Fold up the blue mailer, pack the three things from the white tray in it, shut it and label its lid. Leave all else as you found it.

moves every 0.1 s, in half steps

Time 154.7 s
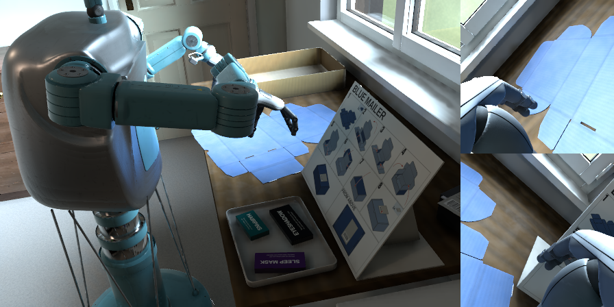C530 R512638521500600500600500502096t515488623i521606624m504606625e490585447 L481642613500600500400500498096t515512623i521394624m504394625e391620610

hold
B498503501
B492512503
B485524506
B478535508
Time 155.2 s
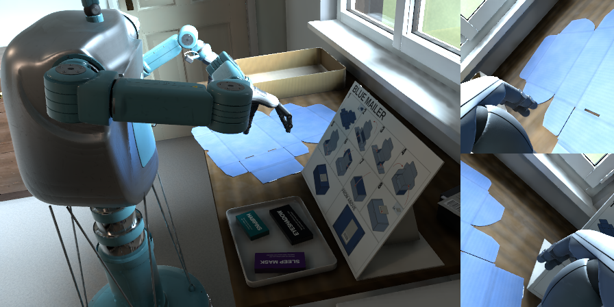C530 R508638529500600500600500504096t515488623i521606624m504606625e487585452 L475641621500600500400500496096t515512623i521394624m504394625e386620615

B473543510
B469548512
B467551512
B468550512
B471546511
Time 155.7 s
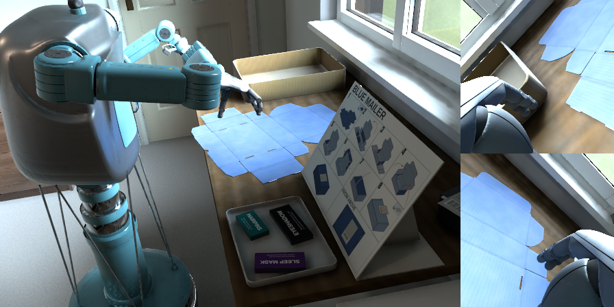C530 R488638561500600500600500508096t515488623i521606624m504606625e472585482 L451642651500600500400500492096t515512623i521394624m504394625e364620640

B475540510
B480531508
B487520505
B495508502
hold
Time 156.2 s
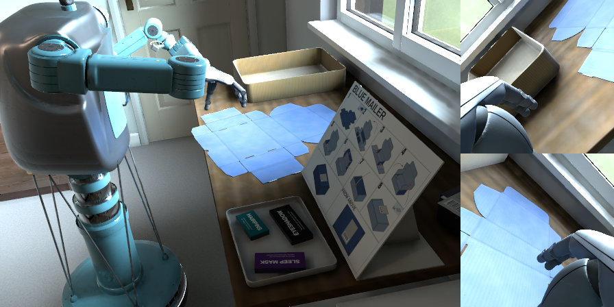C530 R478638574500600500599500510096t515488623i521606624m504606625e462585499 L440642664500600500401500490096t515512623i521394624m504394625e350620653

hold
hold
hold
hold
hold
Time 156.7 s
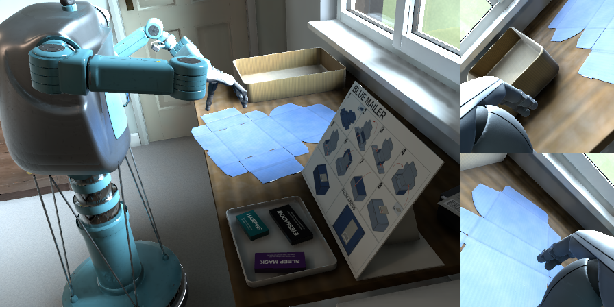C530 R479638574500600500599500510096t515488623i521606624m504606625e463585498 L441642663500600500401500490096t515512623i521394624m504394625e351620653

R500504500e504494501 L500504500
R500518500e510488504 L500518500e496508504
R501536501e517494507 L500536500e493516507
R501548501e519506509 L500548500e495526506
R500550500e519512509 L501548501e496532504
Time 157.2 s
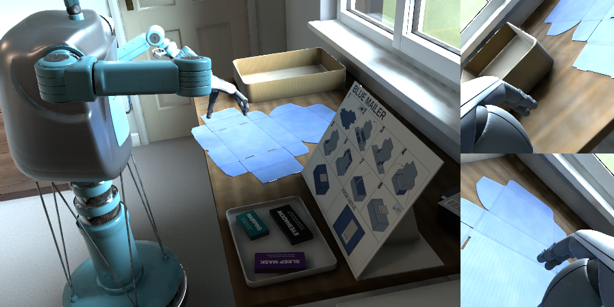C530 R479646574500600500599500510096t515488623i521606624m504606625e465584500 L441650663500600500401500490096t515512623i521394624m504394625e349624654

R500540500e519512509 L500540500e497532503
R499526499e515504508 L500528500e497524503
R499508499e507488507 L500510500e497508503
hold
hold
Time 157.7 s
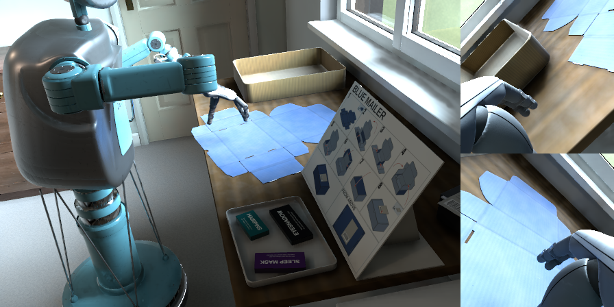C530 R479650574500600500599500510096t515488623i521606624m504606625e468584501 L440654663500600500401500490096t515512623i521394624m504394625e349628655

hold
hold
E497499
E479495
E449488
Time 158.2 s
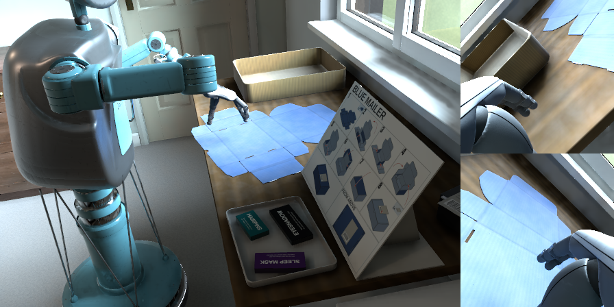C530 R479651574500600500599500510096t515488623i521606624m504606625e468584501 L441654663500600500401500490096t515512623i521394624m504394625e349628655

E419481
E403477
E407478
E432484
hold
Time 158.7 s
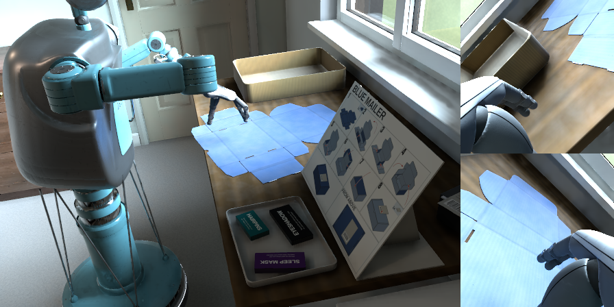C530 R479651574500600500599500510096t515488623i521606624m504606625e468584501 L441654663500600500401500490096t515512623i521394624m504394625e349628655

hold
hold
hold
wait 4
R498504502501502504500
R492510500504502509500e501502494
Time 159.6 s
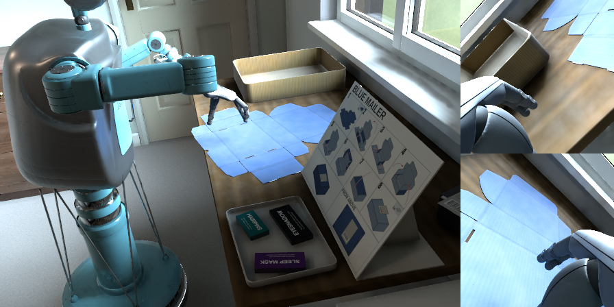C530 R479651574499600501600501510096t515488623i521606624m504606625e468585501 L441654663500600500401500490096t515512623i521394624m504394625e349628655

R486516499509504516500e502502488
R480520500512506523500e504504482
R475524501514510529500e502506480
R471524502519514537500e503508474
R464524505524516544500e504510470
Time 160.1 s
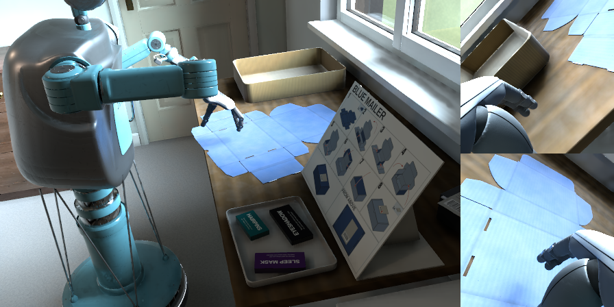C530 R472656575477596513597523504096t515488623i521606624m504606625e469586497 L441654663500600500401500490096t515512623i521394624m504394625e349628655

R460520508527522548500e503514464
R459512512532528553500e502514462
R460500516536534556500e501514457
R467488520539540561500e499516453
R479476524542546566500e498516451
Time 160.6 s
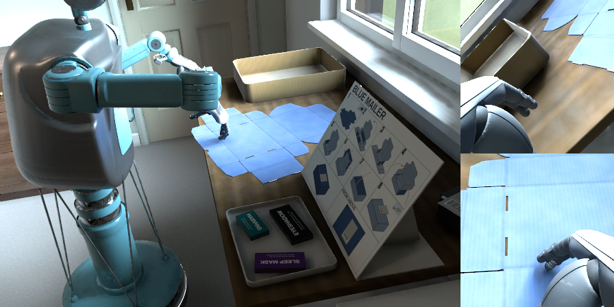C530 R460657580444566550574567494096t515488623i521606624m504606625e469590486 L441654663500600500401500490096t515512623i521394624m504394625e349628655

R497462524545554568500e497518446
R522450523547564569500e493518443
R550442516549572571500e490518441
R579440502551580572500e486518438
R610444482551588570500e484520438
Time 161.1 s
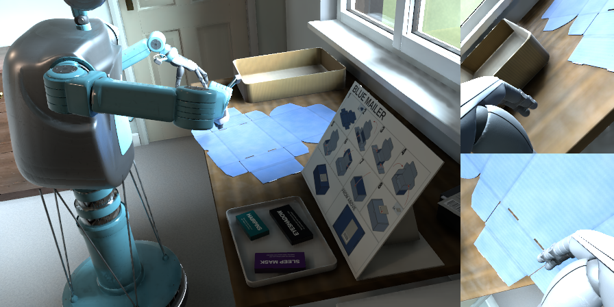C530 R470641586469500595515599505096t515488623i521606624m504606625e467594472 L441654663500600500401500490096t515512623i521394624m504394625e349628655

R640452455551594570500e480520437
R659460430554600568500
R663454429557602571500
R647434458564594574500
R627422489572584576500e507514536
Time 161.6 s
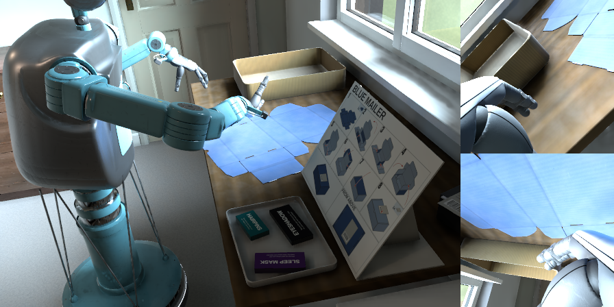C530 R513626571565465568480578559096t515488623i521606624m504606625e464598461 L441654663500600500401500490096t515512623i521394624m504394625e349628655

R607434497576578579500e510522551
R586460489575576585500
R562488484572572588500
R536514485568568589500
R511536488561566590500
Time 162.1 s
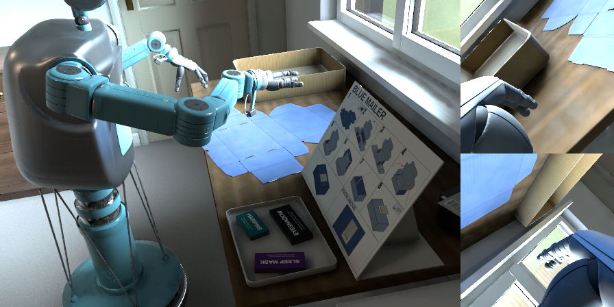C530 R536620564599515495503512599096t515488623i521606624m504606625e466603475 L441654663500600500401500490096t515512623i521394624m504394625e349628655

R491548482550562588500
R488552457533556580500
R496550420518550571500
R502544392508542563500
R496534389503534558500
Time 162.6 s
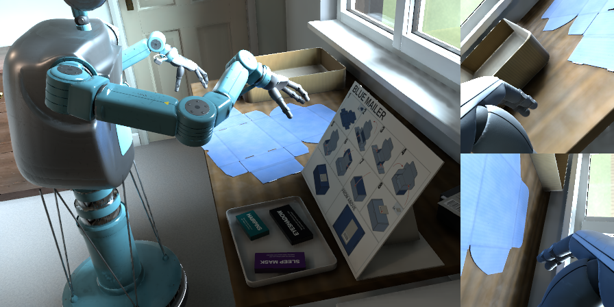C530 R533636547554577466549504587096t515488623i521606624m504606625e466604477 L441654663500600500401500490096t515512623i521394624m504394625e349628655

R485522401503528556500
R476514418506524552500
R472506429507520546500e498482469
R469500441508516542500
R469494451509512538500
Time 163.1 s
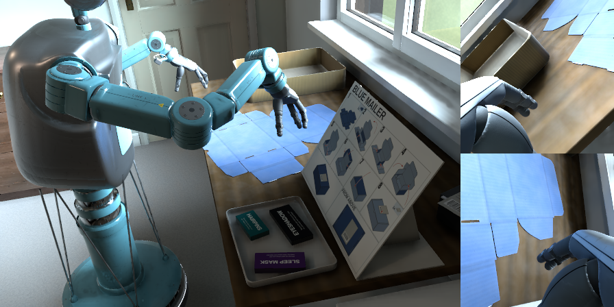C530 R525639525507593464560525576096t515488623i521606624m504606625e465601468 L441654663500600500401500490096t515512623i521394624m504394625e349628655

R471492461508508532500
R476490469507506526500
R479490475508504522500
R484490480507502518500
R488492487503502513500
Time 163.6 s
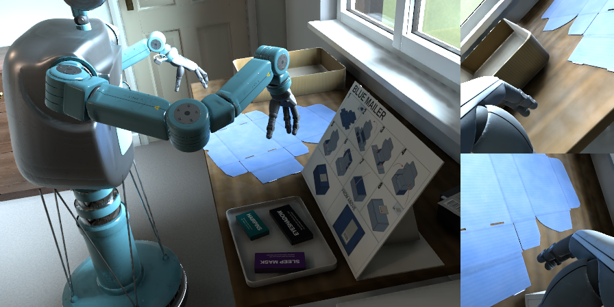C530 R518637518483594471556533576096t515488623i521606624m504606625e464600464 L441654663500600500401500490096t515512623i521394624m504394625e349628655

R493496494503502507500
hold
hold
hold
Rt504502501i500502499
Rt530521502i501510496m500507499
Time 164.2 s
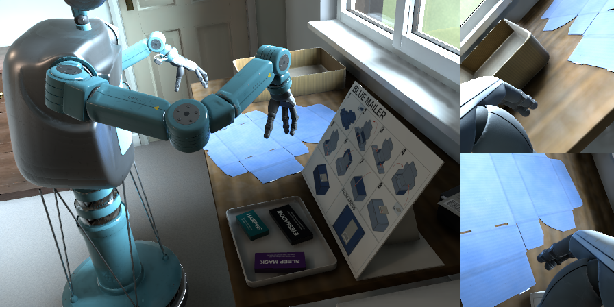C530 R517637517480594473556534576096t518489624i521606624m504607625e464600464 L441654663500600500401500490096t515512623i521394624m504394625e349628655

Rt555551491i503526485m500518496
Rt554578471i505533477m500531489
Rt519588454i504527478m500536480
Rt488567461i503517483m500523485
Rt479536479i501507492m500512490
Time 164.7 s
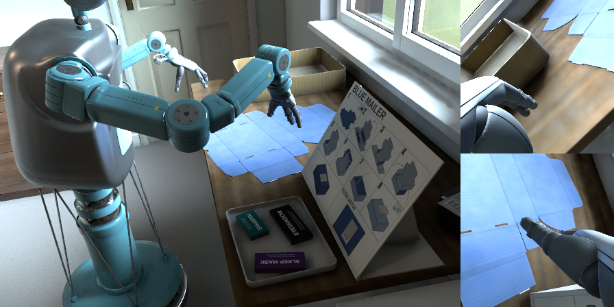C530 R517637517480594473556534576035t568594579i526641600m504648607e464600464 L441654663500600500401500490096t515512623i521394624m504394625e349628655

Rt485513493i501503496m500505495
Rt490506498i501502497m500504496
Rt524486496i501505493
Rt529482496
Rt529481493
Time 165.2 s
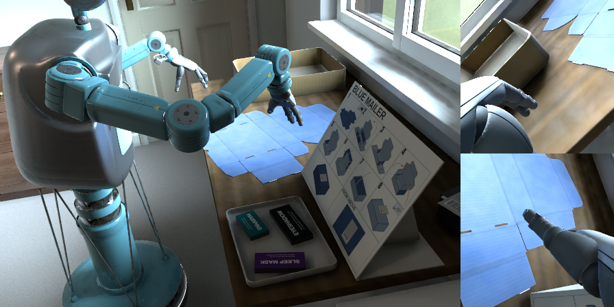C530 R517637517480594473556534576044t582589573i527643598m504653602e464600464 L441654663500600500401500490096t515512623i521394624m504394625e349628655

Rt525478490i500504495
Rt523476489
Rt521473489i500502497
Rt518470487i500500499
Rt514468486
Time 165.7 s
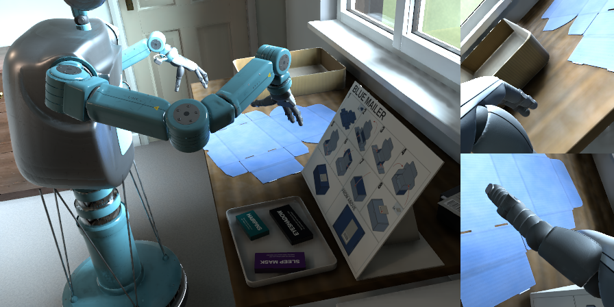C530 R517637517480594473556534576083t615550556i527643598m504653602e464600464 L441654663500600500401500490096t515512623i521394624m504394625e349628655

Rt510469486i500502497
Rt506470486
Rt503470485
Rt500474486
hold
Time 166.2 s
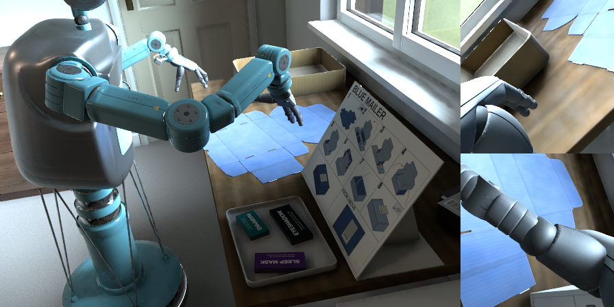C530 R517637517480594473556534576096t623505534i526643598m504653602e464600464 L441654663500600500401500490096t515512623i521394624m504394625e349628655

Lt504498501i500498499
Lt530479502i501490496m500493499
Lt555449491i503474485m500482496
Lt554422471i505467477m500469489
Lt519413454i504473478m500464480
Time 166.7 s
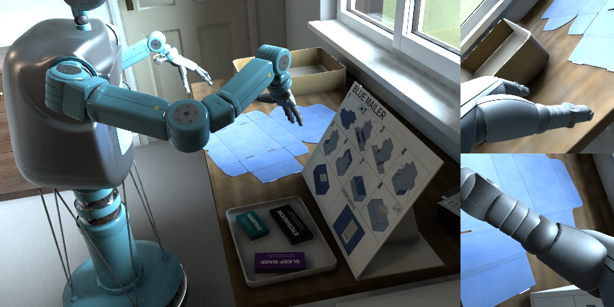C530 R517637517480594473556534576096t622502532i526643598m504653602e464600464 L441654663500600500401500490077t571465615i524372612m504374621e349628655

Lt488433461i503483483m500476485
Li501493492m500488490
Lt485486492i501496496m500494495
Lt491494498i501497497m500496496
Lt524514496i501496495
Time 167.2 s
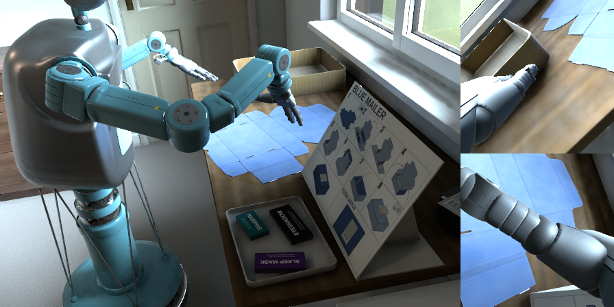C530 R517637517480594473556534576096t622502532i526643598m504653602e464600464 L441654663500600500401500490031t559398575i527357598m504347603e349628655

Lt529517494
Lt529519493
Lt526523490
Lt524525490
Lt521528489i500498498
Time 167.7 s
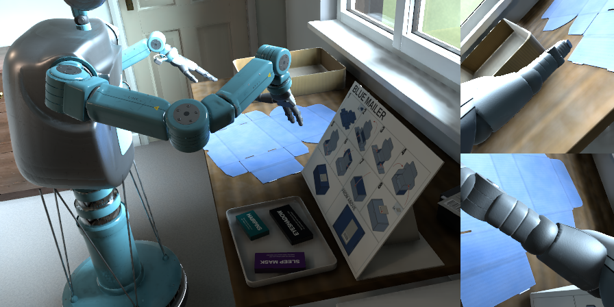C530 R517637517480594473556534576096t622502532i526643598m504653602e464600464 L441654663500600500401500490064t605432563i527356597m504350606e349628655

Lt517530487
Lt513530487i500499499
Lt509528488i500501501
Lt506527487
Lt503527486
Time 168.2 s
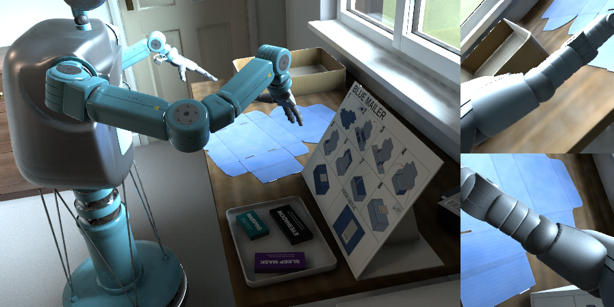C530 R517637517480594473556534576096t622502532i526643598m504653602e464600464 L441654663500600500401500490096t622471546i527356596m504350606e349628655

Lt500527486i500501500
Lt499519490
R500504498 L508502489500502502500
R500516498 L525502468500506508500
R500530500 L546502446501510516500
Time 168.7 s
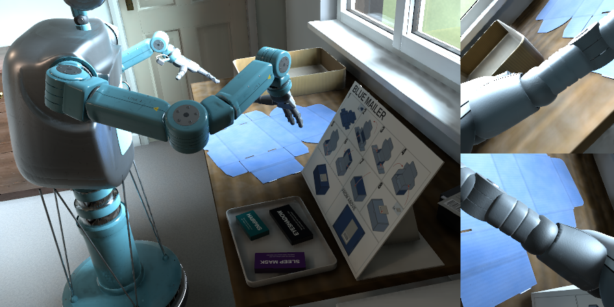C530 R517638517480594473556534576096t622502532i526643598m504653602e464600463 L443655660497600500400497492096t622498532i527357597m504350606e352627657

R502542500 L566502426500514522500
R502548500 L574502415499516526500t500501500
R500548498e496514499 L567502420499514524500e634474544
R500542498 L559502428500512522500e628508504
R500538500500500500500 L559502430498512520500e622532474
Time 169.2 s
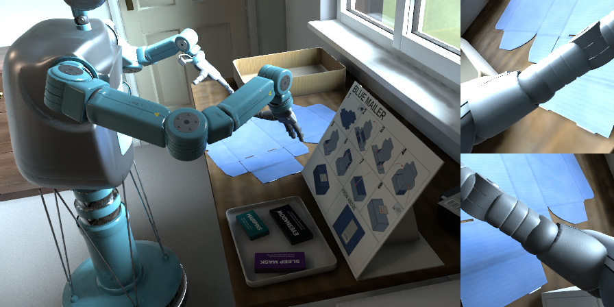C530 R517651517480594473556534575096t622502532i526643598m504653602e462605463 L460655639474596503404473505096t622499532i527357596m504350606e383622669

R500536500 L554502435498512518500e610532463
R500528500 L543500450499510514500
L522500472
R500502500
L500500500
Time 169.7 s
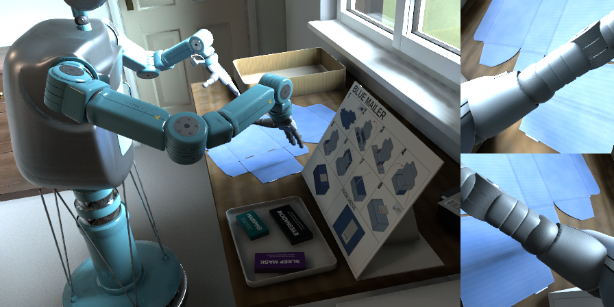C530 R517655517480594472556534575096t622502532i526643598m504653602e462607464 L467656630466594504407465510096t622499532i527357596m504350606e401627662

hold
L500500500500502500500
hold
R500510500 L500508500
R500522500 L500520500
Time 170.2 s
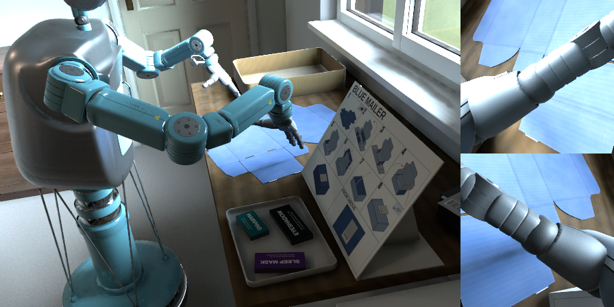C530 R517656516480594473556534575096t622502532i526643597m504653602e461608464 L467656630466594504407466511096t622499532i527357596m504350606e401627662

R500532500 L500530498
R502536498 L500534498
R502536498 L500532498500498500500
R500528500500498500500 L498528500
R500520500 L500520500
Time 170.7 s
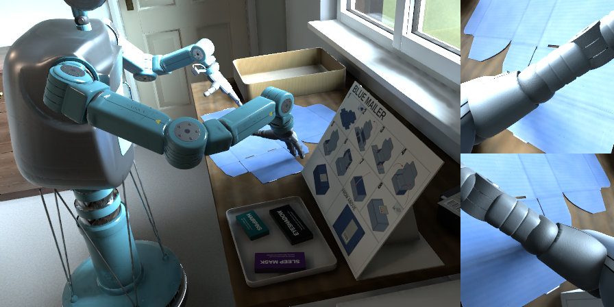C530 R517664516480594472556534576096t622502532i526643597m504653602e460611465 L467664630466594504407465510096t622499532i527357596m504350606e399629661

R500514500 L500514500
R500508500 L500510500
R500506500
hold
hold
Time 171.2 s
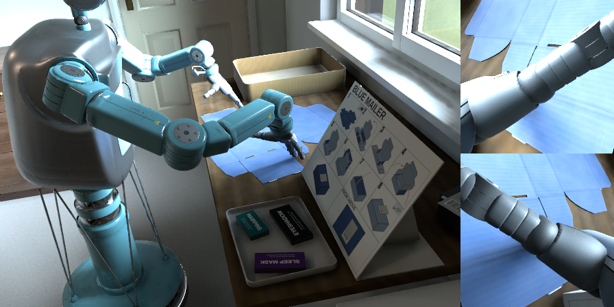C530 R517666516481594473556533576096t622502532i526643597m504654601e460612465 L467665630468595504406467510096t622499532i527357596m504349605e397630661

R493504503 L495506493
R485504505 L493506486
R474504505 L485506483
R465502501497502504500 L477504481499502504500
R452502494497504504500 L470504486499506504500
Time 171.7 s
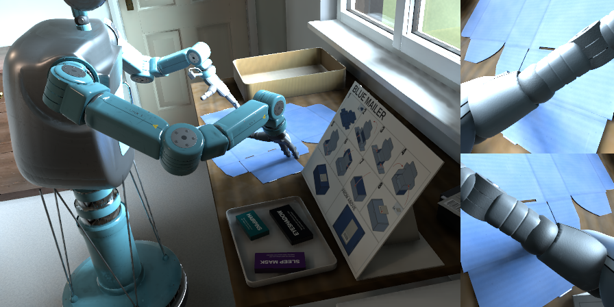C530 R511666517480594473557533575096t622502532i526643597m503655600e458613462 L464666627468595504406468510096t622499532i527357596m502347603e396631661

R443502488498506502500 L469502492499508506500
R436504483498508502500 L473502494499510506500
R435502479497510504500 L476504495499512504500m502500499
R433502478499514504500e471500453 L484504497501514504500
R433502478499516504500 L491504496501516504500
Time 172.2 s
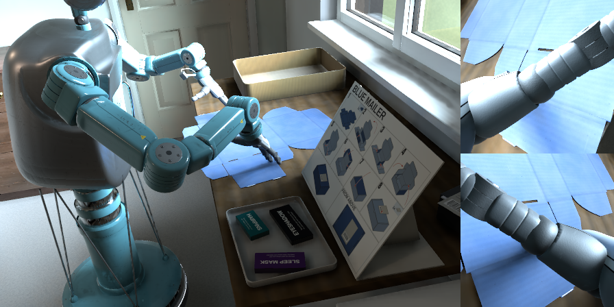C530 R495666513478594475564533570096t622502532i526644597m503655600e451616450 L459666626468594507408467519096t622499532i527357596m502347603e392629663

R435502479499516504500 L495504495499516504500
R439502479498514502500 L499504496499516504500
R445502481498514502500 L501504494499516504500
R452502484499514504500 L504504493501516504500
R462502488499512504500 L505504495501514504500
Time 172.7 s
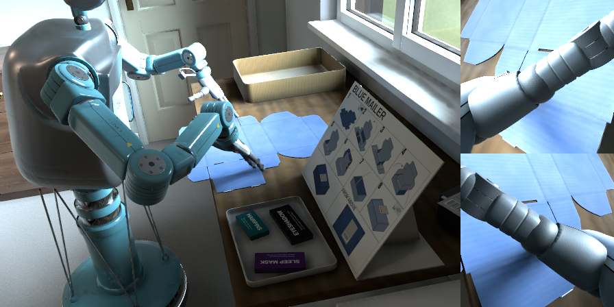C530 R481666508474594479572533560096t622502532i526644597m503655599e443616440 L460666625470595512411467531096t622499532i527357596m502348604e393628663

R467502489498508502500 L505504495499512504500
R471502490498508502500 L503504495499510504500
R473502492499508504500 L503504495501510504500
R479502494500506502500 L503504495501508504500
R485502495500504502500m501498503 L503504496499506506500
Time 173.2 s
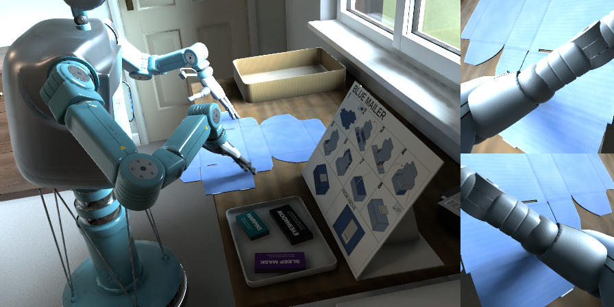C530 R474666506473594480576533555096t622502532i526644597m503655599e439616436 L461666624470595513413468537096t622499532i527357596m502348604e395628663

R493502496
L498504498501502504500
hold
hold
R504492499 L500496502
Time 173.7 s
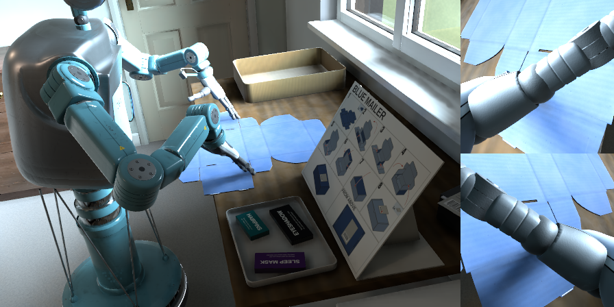C530 R473666506473594480576534555096t622502532i526644597m504656599e438616435 L461666624470595513413467538096t622499532i527357596m502348604e395629663

R508482500 L499484504499504504500
R513474498498498502500 L491472506498514500500
R515474499500496500500 L476466505495526495500
R520486492503494496500 L465478493491542492500
R528500483506490493500 L460494476488552489500
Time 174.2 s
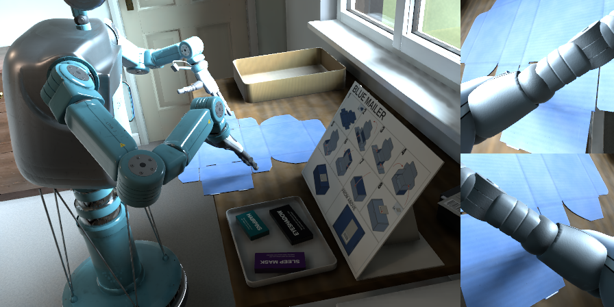C530 R477661505474595480575532558096t622502532i526644597m504653602e440614435 L456660623478596515424473559096t622499532i527357596m504349606e392624667

R540508473510482490500 L459506461486558491500
R551510468513476486500 L460512457486558491500
R555516472517476487500 L462514456486558491500
R553522482519478488500 L464516456487558491500e489510496
R551526492522478490500 L464516454487558493500e496516491
